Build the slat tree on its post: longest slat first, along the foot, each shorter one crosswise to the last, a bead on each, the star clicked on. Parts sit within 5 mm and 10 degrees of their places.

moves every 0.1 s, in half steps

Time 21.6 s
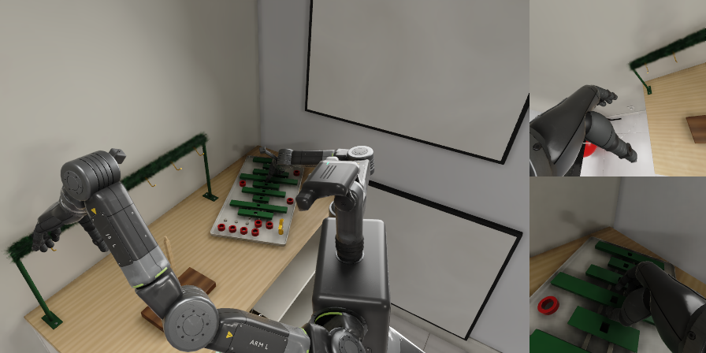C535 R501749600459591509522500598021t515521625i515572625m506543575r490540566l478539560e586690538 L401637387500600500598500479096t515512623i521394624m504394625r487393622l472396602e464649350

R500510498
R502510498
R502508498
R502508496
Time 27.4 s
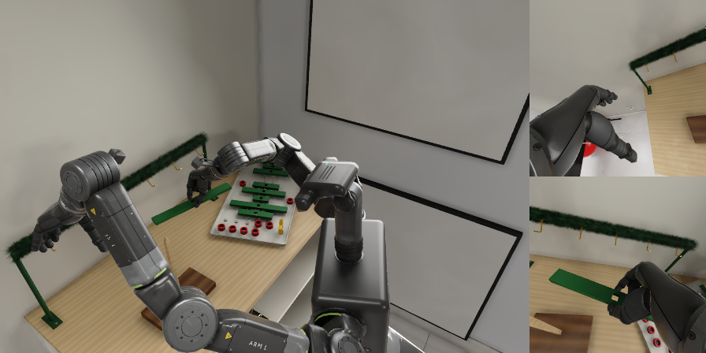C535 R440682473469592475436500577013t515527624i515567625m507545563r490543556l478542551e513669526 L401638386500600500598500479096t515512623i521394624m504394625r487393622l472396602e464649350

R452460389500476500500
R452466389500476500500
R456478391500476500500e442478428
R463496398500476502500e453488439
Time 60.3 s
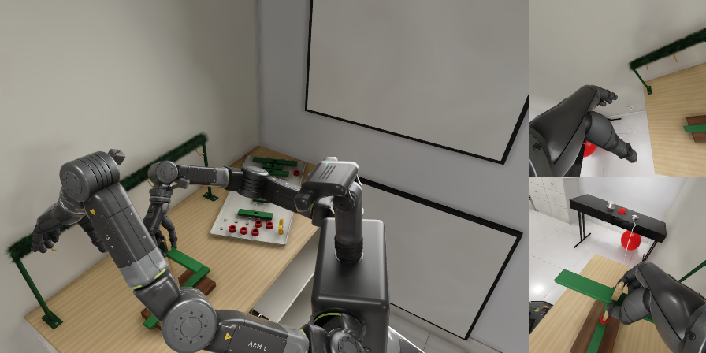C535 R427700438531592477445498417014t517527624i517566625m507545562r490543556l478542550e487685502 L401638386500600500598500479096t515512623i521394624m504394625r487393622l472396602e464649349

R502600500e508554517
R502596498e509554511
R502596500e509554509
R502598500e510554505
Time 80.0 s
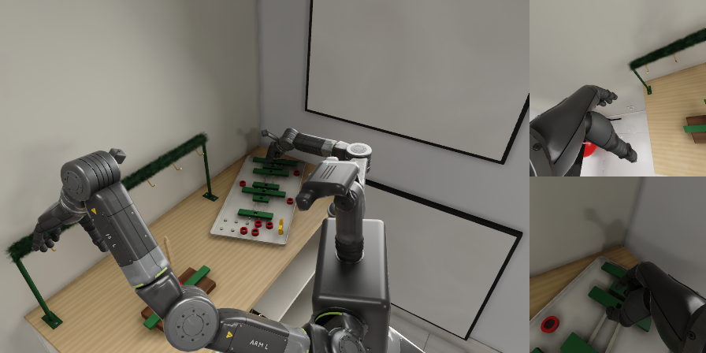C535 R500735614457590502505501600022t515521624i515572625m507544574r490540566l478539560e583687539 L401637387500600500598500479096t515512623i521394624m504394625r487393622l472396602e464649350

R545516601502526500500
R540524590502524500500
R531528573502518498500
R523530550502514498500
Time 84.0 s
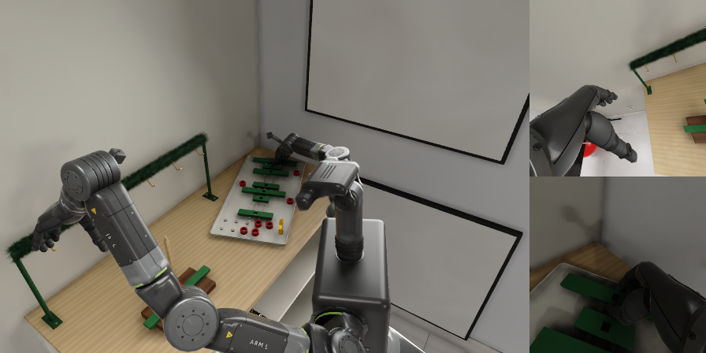C535 R508751636459591509522500598013t515527624i515566625m507544568r490540560l479540555e566693542 L401637387500600500598500479096t515512623i521394624m504394625r487393622l472396602e464649349

Rm500500497r500501497l500501498
hold
R502496496m500500497l500501498
hold
Rm500501498r499501499l500501499
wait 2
R502476498r500502499
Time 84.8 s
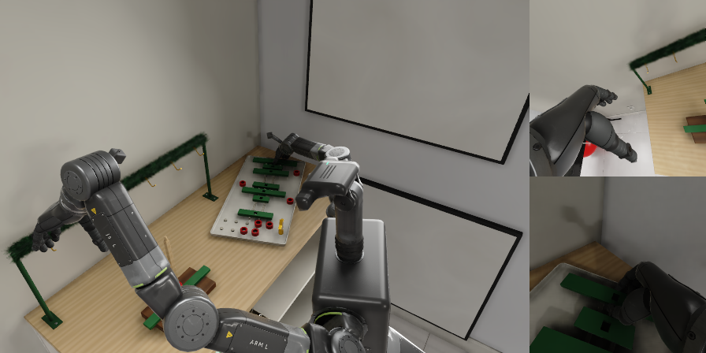C535 R509751636459591509522500598014t515527624i515566625m507545563r490542556l478542551e567693542 L401637387500600500598500479096t515512623i521394624m504394625r487393622l472396602e464649349

R501456494
R492436473502496500500
R481430448500490500500
R469430423500486502500
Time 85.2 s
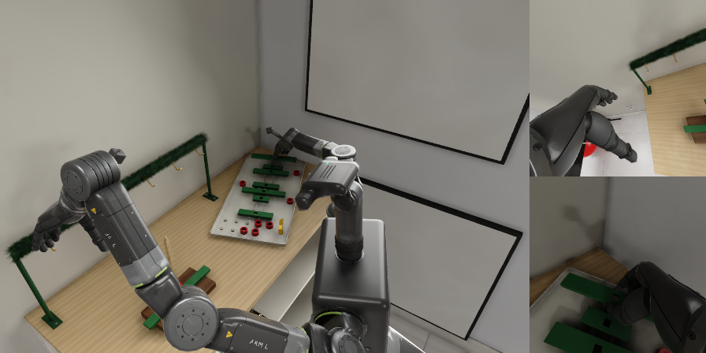C535 R508743634459591509521500598014t515527624i515566625m507545563r490543556l478542551e572690542 L401638387500600500598500479096t515512623i521394624m504394625r487393622l472396602e464649349

R463436406500484502500
R457442398500482500500
R454448393500482500500e539496490
R454452391498480500500
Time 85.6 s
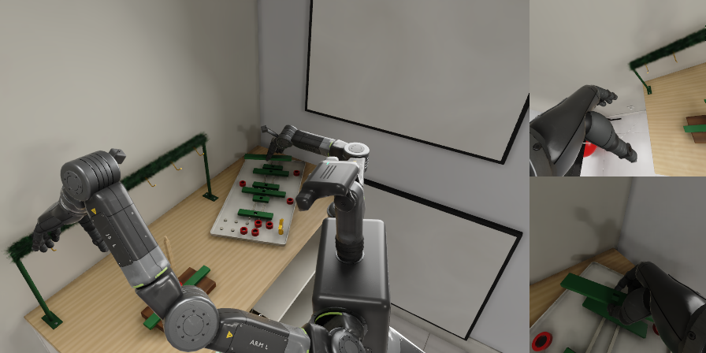C535 R499730614458591505509499600014t515527624i515566625m507545563r490543556l478542551e582687539 L401637386500600500598500479096t515512623i521394624m504394625r487393622l472396602e464649349

R454456389498480500500
R454456389498480500500
R452456389498480500500
R452456389498480500500
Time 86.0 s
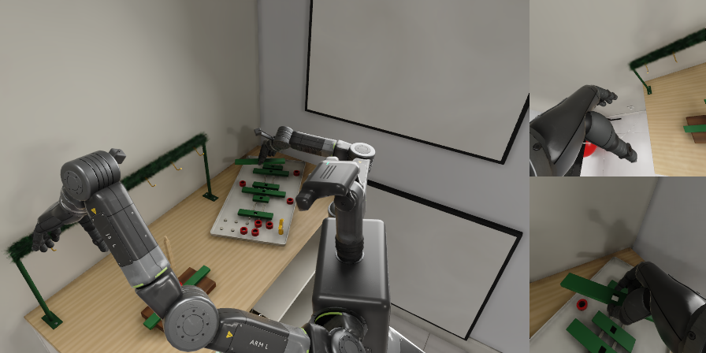C535 R490722593458591499497499600014t515527624i515566625m507545563r490543556l478542551e585687538 L401637386500600500598500479096t515512623i521394624m504394625r487393622l472396602e464649350

R452458387498480500500
R452460389500480500500
R452458387500480500500
R452458389498480500500
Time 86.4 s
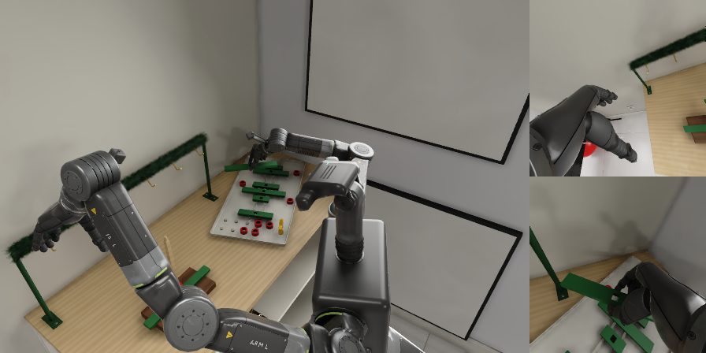C535 R482716574458591494485499599014t515527624i515566625m507545563r490543556l478542551e582687539 L401638386500600500598500479096t515512623i521394624m504394625r487393622l472396602e464649350

R452458389498480500500
R454458389498480500500
R454458389500480500500
R454458389500480500500
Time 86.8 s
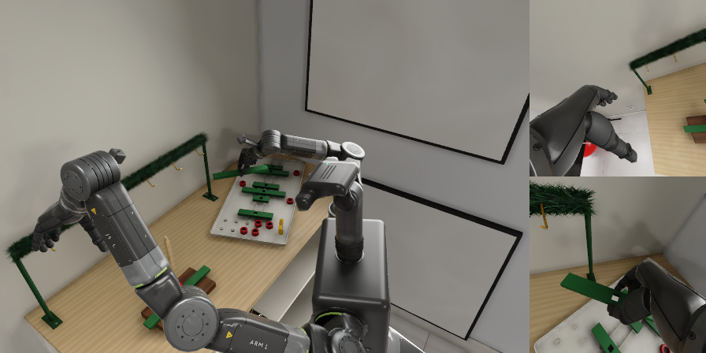C535 R472707550460591488471500596014t515527624i515566625m507545563r490543556l478542551e574688541 L401638387500600500598500479096t515512623i521394624m504394625r487393622l472396602e464649350

R454458389500480500500
R454458389498480500500e419496508
R454458389498480500500e413490502
R454458389500480500500e414486500
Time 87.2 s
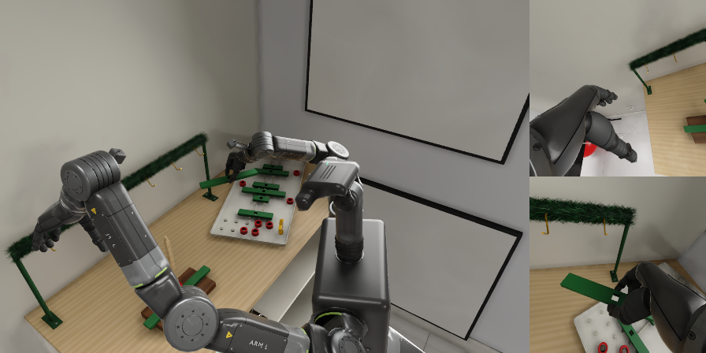C535 R464701532461591483461500592014t515527624i515566625m507545563r490543556l478542551e558688543 L401637387500600500598500479096t515512623i521394624m504394625r487393622l472396602e464649350

R454460389500480500500
R454460389500480500500
R452458389500482500500
R454458389500482500500
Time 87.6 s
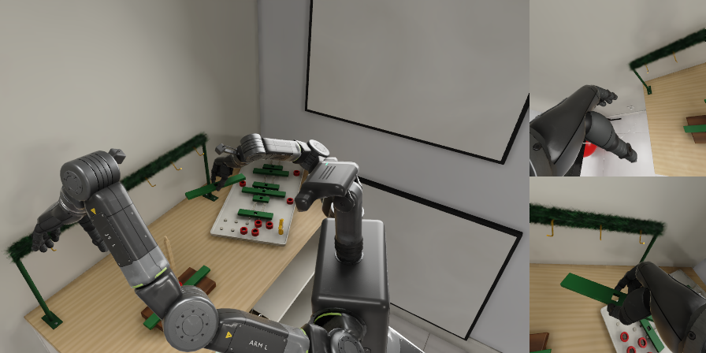C535 R454693511464591478449500586014t515527624i515566625m507545563r490543556l478542551e540685541 L401638386500600500598500479096t515512623i521394624m504394625r487393622l472396602e464649350

R454458389500480500500
R456458389500480500500e407472461
R454458389500480502500e408466451
R456460389500482502500e413464446
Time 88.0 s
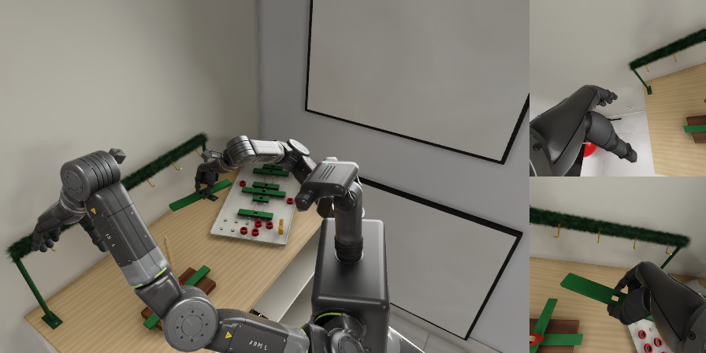C535 R444685487468591474437500578014t515527624i515566625m507545563r490543556l478542551e521679533 L401637387500600500598500479096t515512623i521394624m504394625r487393622l472396602e464648350

R456462387500482500500e415464440
R458462388500482500500
R458462388498482500500
R458468386498482502500
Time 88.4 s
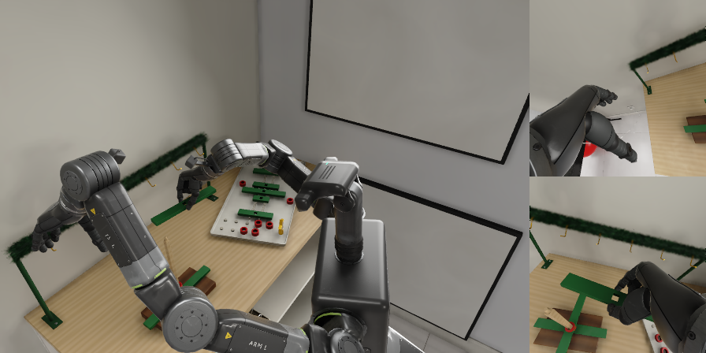C535 R436678466472591470428501570014t515527624i515566625m507545563r490543556l478542551e505672521 L401638386500600500598500479096t515512623i521394624m504394625r487393622l472396602e464649350

R462476386500482502500
R468490393500480502500e448482433
R475504403500482502500e459490444
R485516428500486500500
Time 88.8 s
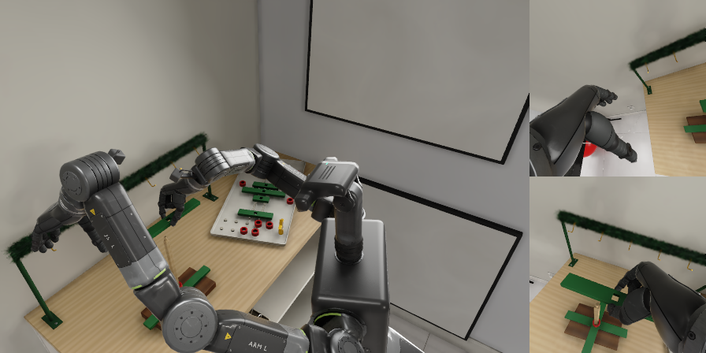C535 R429676445475591466420501560014t515527624i515566625m507545563r490543556l478542551e494669508 L401638386500600500598500479096t515512623i521394624m504394625r487393622l472396602e464649349

R495522451500490500500
R500514476
hold
hold
